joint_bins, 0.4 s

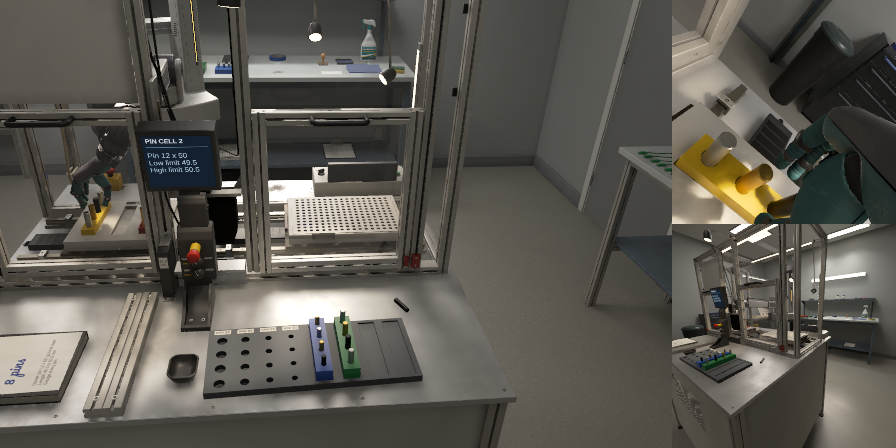R joints 24 92 319 -37 -95 89, 737 -429 1027, -3 2 -100, -44 -90 -1, 42, tips 16 19 122, 21 76 123, 4 76 123, -12 76 119, -27 75 108. Torso joints 697. Base. Camera 2207 -644 1718, -72 50 -49, 56 83 2

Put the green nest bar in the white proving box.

118 139 68 129 141 96 110 128 128 128 128 128 128 128 127 128 128 127 128 127 127 128 128 128 128 128
